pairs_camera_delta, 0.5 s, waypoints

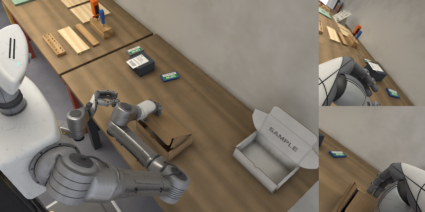R -44 42 1310, 16 45 88, 74 -64 19, 47, tips 13 17 134, 24 79 135, 6 81 135, -11 78 131. L -214 -39 1349, 88 -5 48, 36 72 -59, 18, tips 16 -33 135, 25 -68 136, 7 -68 135, -11 -68 131. Base. Camera 1176, 3 -64 -77

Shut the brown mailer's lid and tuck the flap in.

R: position x=-4 y=+16 z=+16 rotation rx=+6.7 ry=+6.1 rz=-4.2 grip=-14 thumb thumb_x=+1 thumb_y=+7 thumb_z=-1 index index_x=+0 index_y=-2 index_z=+0 middle middle_x=+0 middle_y=-3 middle_z=-1 ring ring_x=+0 ring_y=+0 ring_z=+0 | L: position x=-1 y=+0 z=+0 rotation rx=-0.1 ry=-0.2 rz=+0.0 grip=+1 thumb thumb_x=+0 thumb_y=+0 thumb_z=+0 ring ring_x=+0 ring_y=+0 ring_z=-1 | base forward=+0 left=+0 turn_left=+0.0
